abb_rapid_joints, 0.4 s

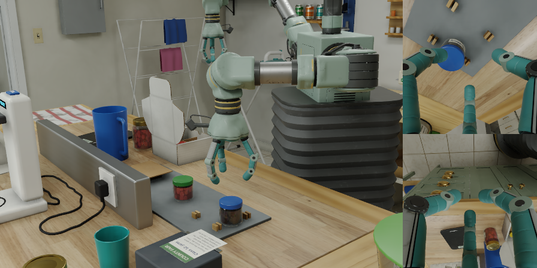R joints -13 137 16 109 -73 88 89, 391 -363 276, 0 0 -100, 0 100 0, 28, tips 0 -22 146, 19 11 146, -19 11 146. L joints 117 75 -117 89 -117 108 -100, 438 530 116, 1 0 -100, 20 -98 0, 68, tips 0 41 147, 36 -21 147, -36 -21 147. Torso joints 397. Base. Camera 555 1543 508, -5 -96 -28, -100 6 -3
T_ROB_R: MoveAbsJ [-13.3,136.7,15.7,109.1,-72.9,88.3,89.3], vmax, fine, tool0;
T_ROB_R: g_MoveTo 28.2;
T_ROB_R: Set_thumb [0.0,-22.2,146.3];
T_ROB_R: Set_index [19.1,11.1,146.2];
T_ROB_R: Set_middle [-19.1,11.1,146.2];
T_ROB_L: MoveAbsJ [116.6,74.6,-116.7,89.0,-117.5,107.7,-100.1], vmax, fine, tool0;
T_ROB_L: g_MoveTo 67.7;
T_ROB_L: Set_thumb [0.0,41.4,146.6];
T_ROB_L: Set_index [36.4,-20.9,146.8];
T_ROB_L: Set_middle [-36.4,-21.4,146.9];
Set_torso [397.3];
Set_base [0.0,0.0,0.0];

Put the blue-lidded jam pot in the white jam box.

T_ROB_R: g_MoveTo 28.4;
T_ROB_R: Set_thumb [0.0,-22.0,146.3];
T_ROB_R: Set_index [18.8,10.9,146.2];
T_ROB_R: Set_middle [-18.8,10.9,146.2];
T_ROB_L: MoveAbsJ [116.3,74.8,-117.2,81.0,-118.2,108.8,-103.5], vmax, fine, tool0;
T_ROB_L: g_MoveTo 67.9;
T_ROB_L: Set_thumb [0.0,41.7,146.7];
T_ROB_L: Set_index [36.7,-21.1,146.8];
T_ROB_L: Set_middle [-36.5,-21.5,146.8];
Set_base [0.0,0.1,0.0];
